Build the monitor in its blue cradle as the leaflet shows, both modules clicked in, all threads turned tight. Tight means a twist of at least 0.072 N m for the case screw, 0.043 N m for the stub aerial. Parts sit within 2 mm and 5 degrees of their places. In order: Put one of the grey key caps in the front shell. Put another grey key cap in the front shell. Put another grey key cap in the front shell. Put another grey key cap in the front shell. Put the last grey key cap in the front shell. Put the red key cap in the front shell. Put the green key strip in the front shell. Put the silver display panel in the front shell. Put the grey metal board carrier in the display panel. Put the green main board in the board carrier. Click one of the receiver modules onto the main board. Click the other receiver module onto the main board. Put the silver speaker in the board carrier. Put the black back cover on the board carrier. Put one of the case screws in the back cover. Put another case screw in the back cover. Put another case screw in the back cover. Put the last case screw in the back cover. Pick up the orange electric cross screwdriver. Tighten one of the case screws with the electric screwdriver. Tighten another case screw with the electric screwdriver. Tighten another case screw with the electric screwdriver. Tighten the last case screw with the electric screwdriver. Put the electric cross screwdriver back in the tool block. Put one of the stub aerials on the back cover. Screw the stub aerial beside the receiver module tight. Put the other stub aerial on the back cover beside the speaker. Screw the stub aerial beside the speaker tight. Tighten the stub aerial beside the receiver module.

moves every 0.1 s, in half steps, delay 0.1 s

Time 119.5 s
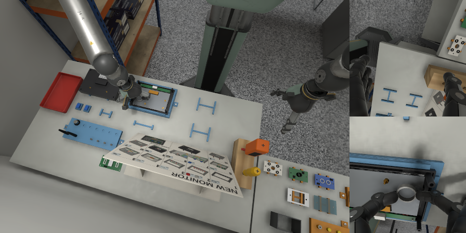C570 R450689345512599509402511514027t500475630i523603628m500520630r477602629e416572391 L595650310500600500491500400126t500576645i523426647m500426647r477426647e660545318

hold
hold
Rt500510495m500485493r500501500
Rt500501500m500499500r500500501
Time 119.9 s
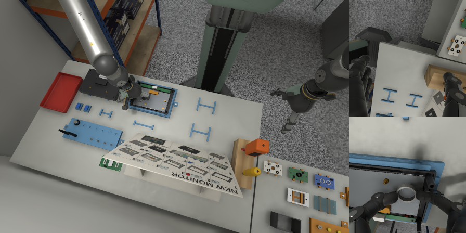C570 R450690345512599509401511514027t500475630i523603628m500520630r477603628e416572391 L595650310500600500491500400126t500576645i523426647m500426647r477426647e660545318

Rt500499500m500501500r500499500
Rr500500499
Rt500499500m500501500r500500499
Rt500498500m500502500
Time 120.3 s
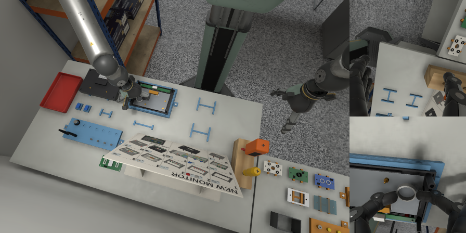C570 R450690345512599509402511514030t500474630i523603628m500521630r477601629e416572391 L595650310500600500491500400126t500576645i523426647m500426647r477426647e660545318

Rt500495500m500505500
Rt500496499m500505500r500501499
Rt500498499i500500501r500502499
hold
Rm500501500r500501500
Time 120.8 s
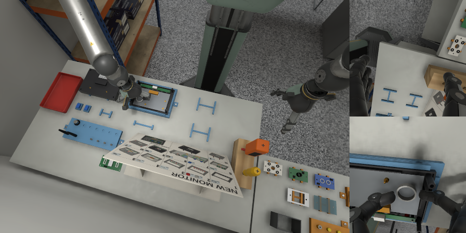C570 R450690345512599509402511514038t500471629i523604628m500526630r477602629e416572391 L595650310500600500491500400126t500576645i523426647m500426647r477426647e660545318

Rt500501500
R500494502i500501499
R500488502
R502478500
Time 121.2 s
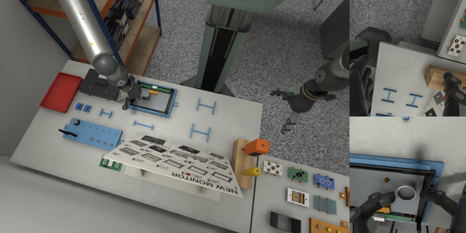C570 R450689345512599509402511514038t500471629i523601630m500527630r477603629e416572391 L595650310500600500491500400126t500576645i523426647m500426647r477426647e660545318

R502472502
R500476502
R500488502
R500496502
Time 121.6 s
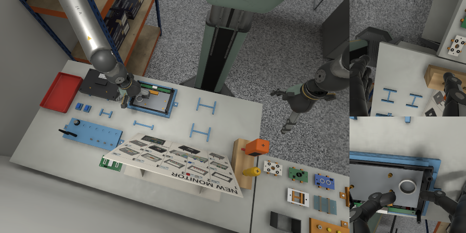C570 R450684345512599509402511514038t500471629i523601630m500527630r477603629e415570393 L595650310500600500491500400126t500576645i523426647m500426647r477426647e660545318

hold
hold
R500490502 L500490502
R500480502e500486498 L500480502
R500466502 L501462504
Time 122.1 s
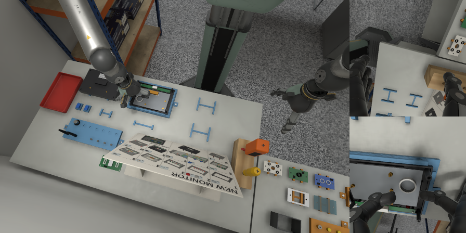C570 R450683345512599509402511514038t500471629i523601630m500527630r477603629e415569393 L595648310500600500491500400126t500576645i523426647m500426647r477426647e660544319

R503458503 L503448503
R502470502 L500434502e506466517
L500430502e504464518
L500438502e504470516
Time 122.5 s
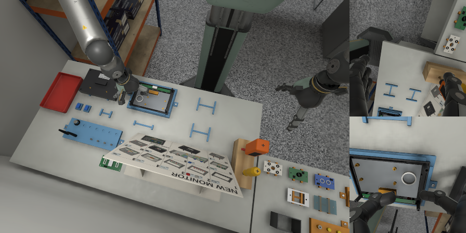C570 R450676345512599509402511514038t500471629i523601630m500527630r477603629e414566395 L595636310500600500491500400126t500576645i523426647m500426647r477426647e662538323

R500500502 L500456502
L502476502
hold
hold
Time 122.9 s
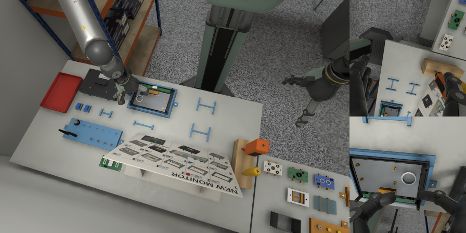C570 R450677345512599509402511514038t500471629i523601630m500527630r477603629e414566395 L595628310500600500491500400126t500576645i523426647m500426647r477426647e663535325

L500500502
hold
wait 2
L503498503
hold
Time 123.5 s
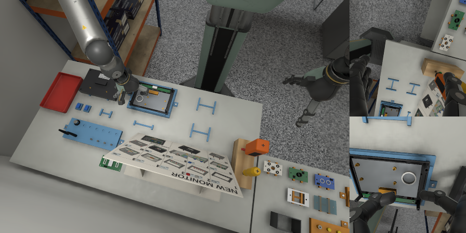C570 R450677345512599509402511514038t500471629i523601630m500527630r477603629e414566395 L595628310500600500491500400126t500576645i523426647m500426647r477426647e663535325

hold
L500498502
hold
B501497500
B505488500
B511475500
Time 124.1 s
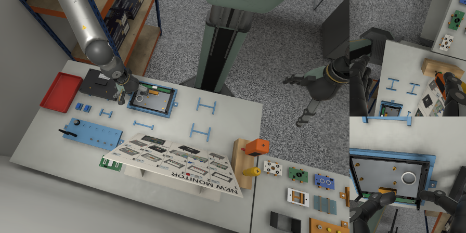C570 R449676345512599509401510514038t500471629i523601630m500527630r477603629e412566395 L594628310500600500491500400126t500576645i523426647m500426647r477426647e661535324

B516462500
B520453500
B523446500
B524445500
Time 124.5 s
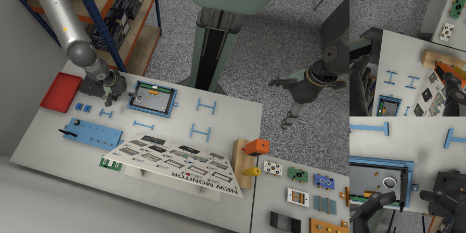C570 R430677343512599509402511514038t500471629i523601630m500527630r477603629e391566392 L575628308500600500491500400126t500576645i523426647m500426647r477426647e639535321

B522448501
B520453501
B517461500
B512472499
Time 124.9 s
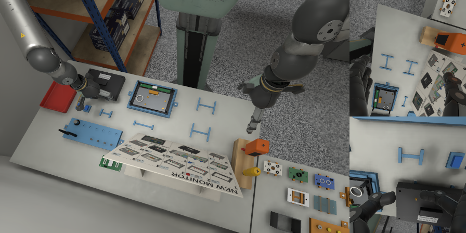C570 R406677340512599509402511514038t500471629i523601630m500527630r477603629e368566389 L551628305501600500491500400126t500576645i523426647m500426647r477426647e618535319

B506485500
hold
hold
hold
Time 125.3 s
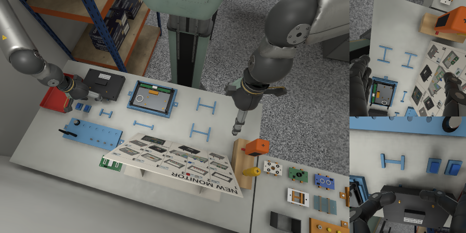C570 R400677339512599509402511514038t500472629i523601630m500527630r477603629e364566388 L545628304501600500491500400126t500576645i523426647m500426647r477426647e614535319

hold
hold
hold
hold
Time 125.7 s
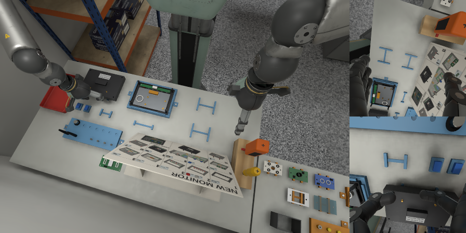C570 R400677339512599509402511514038t500472629i523601630m500527630r477603629e364566388 L545628304500600500491500400126t500576645i523426647m500426647r477426647e613535318

hold
hold
hold
R506502482500526502500t500504500m500497500
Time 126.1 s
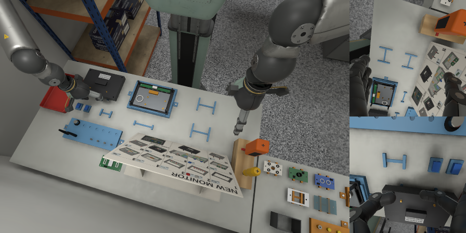C570 R400677339512599509402511514038t500472629i523601630m500527630r477603629e364566388 L545628304500600500491500400126t500576645i523426647m500426647r477426647e613535319

R512506462501554504500t500505500m500495500
R518506453501568504500
R520506450501572504500t500503500m500496500
R521506448499574506500t500503500m500497500
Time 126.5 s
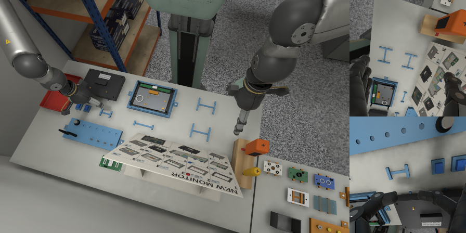C570 R403678331512599505414508551029t500476629i523601630m500522630r477603629e366569383 L545628304500600500491500400126t500576645i523426647m500426647r477426647e613535319

R519506449499574506500t500498500i500501499m500499500
R519506449501574504500t500503498i500500499m500493497r500498502e518510461
R519506449501574504500t500500499i500501499m500499500r500500501e522510454
R519506447503574503500t500502499m500497499
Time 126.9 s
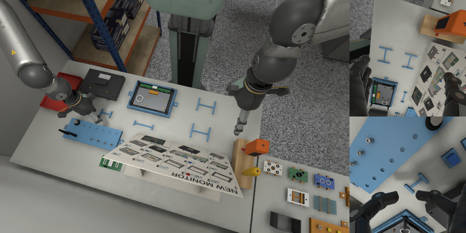C570 R407680319510600499455505589023t500477629i523600632m500518629r477602630e370571374 L545628304500600500491500400126t500576645i523426647m500426647r477426647e613535319

R519506449503574503500t500501501m500503502
R518508451503572503500i500504496m500502501r500501499
R517506449505572503500
R519506449504574501500
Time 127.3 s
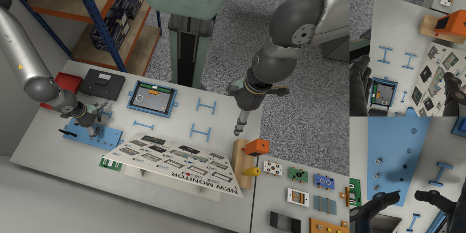C570 R411682307506600498509502600024t500478629i523600631m500519630r477602630e376576364 L545628304500600500491500400126t500576645i523426647m500426647r477426647e613535319

R519506449504574501500i500502498
R519506449504574501500
R519506449504574501500
R517508449504572501500
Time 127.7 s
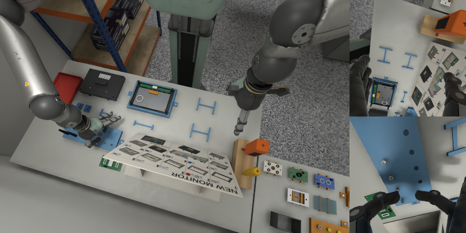C570 R415683295504600498561499579024t500478629i523599632m500520630r477602630e385581355 L545628304500600500491500400126t500576645i523426647m500426647r477426647e613535319

R517506449504572499500e548516456
R517506449503574497500
R517506449503574497500
R518506451503572497500
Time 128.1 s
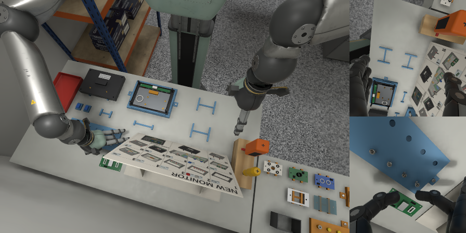C570 R419685281505600499596495527024t500478629i523599632m500520630r477602630e395585347 L545628304500600500491500400126t500576645i523426647m500426647r477426647e613535319

R517508449503572497500
R515512456502564498500
R512514464502554498500
R506508482500530500500
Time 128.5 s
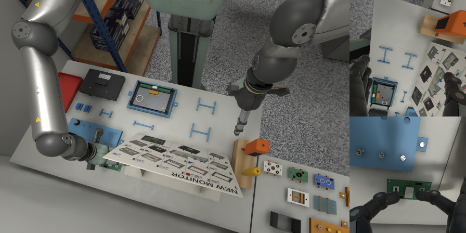C570 R422688271507600499597493479024t500478629i523599632m500520630r477602630e407590340 L546628304500600500491500400126t500576645i523426647m500426647r477426647e613535319

R503500495500510500500
hold
hold
hold
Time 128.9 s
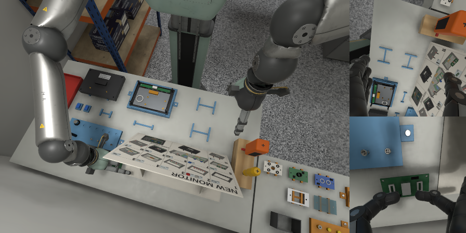C570 R423689270507600499596493474024t500478629i523599632m500520630r477602630e409590339 L546628304500600500491500400126t500576645i523426647m500426647r477426647e613535319

hold
R499498504
R497498505
hold
hold
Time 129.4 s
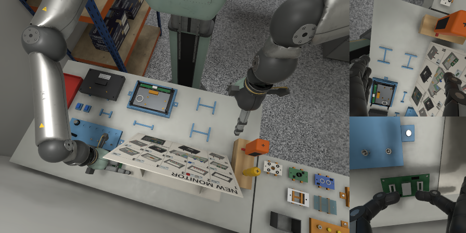C570 R422689270507600499596493475024t500478629i523599632m500520630r477602630e409590339 L546628304500600500491500400126t500576645i523426647m500426647r477426647e613535319

hold
R500512500498500500500
R499524496
R500526498
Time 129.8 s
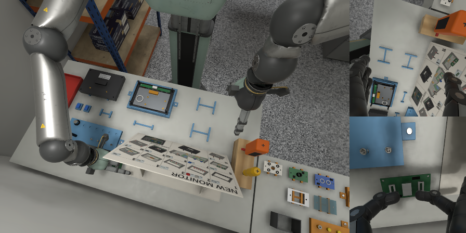C570 R422692269507600498596493475024t500478629i523599632m500520630r477602630e411591339 L545628304500600500491500400126t500576645i523426647m500426647r477426647e613535319

R500518500
hold
R499500504
hold
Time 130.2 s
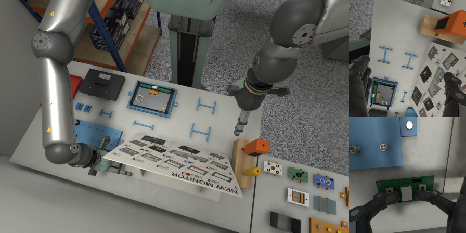C570 R422694269507600498596493475024t500478629i523599632m500520630r477602630e413593338 L546628304500600500491500400126t500576645i523426647m500426647r477426647e613535319

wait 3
Rt500504499m500497500r500501499
Rt500505499m500495500
Rt500505500
Rt500504500m500495500
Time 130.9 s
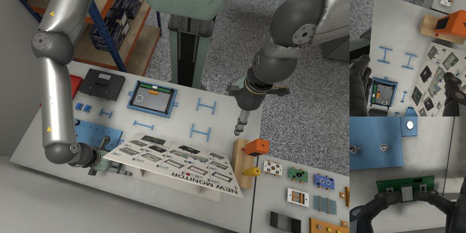C570 R422694269507600498596493475016t500482629i523599632m500516630r477601631e413593338 L546628304500600500491500400126t500576645i523426647m500426647r477426647e613535319

Rt500503500m500495500
Rt500503500m500495500
Rt500499500m500499500
Rt500501498i500502498m500496497r500500499
Rt500502498i500498501m500494496r500496503
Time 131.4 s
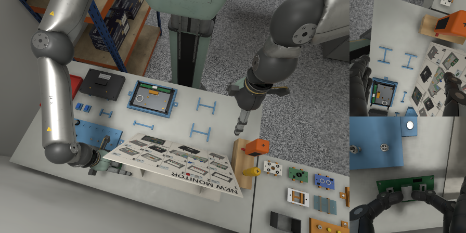C570 R422694269507600498596493475012t500483629i523599632m500513631r477600631e413593338 L546628304500600500491500400126t500576645i523426647m500426647r477426647e613535319

Rt500503498i500495504r500494505
Rt500504498i500495504m500493497r500494504
Ri500496503r500496503
Rr500497502
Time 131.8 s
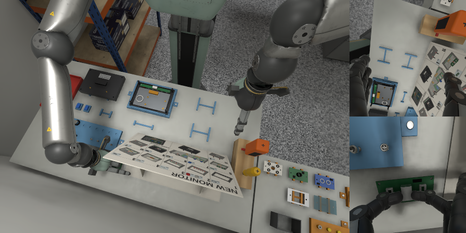C570 R422694269507600498596493475012t500483629i523592638m500513631r477590639e413593338 L546628304500600500491500400126t500576645i523426647m500426647r477426647e613535319

Ri500498502
hold
hold
hold
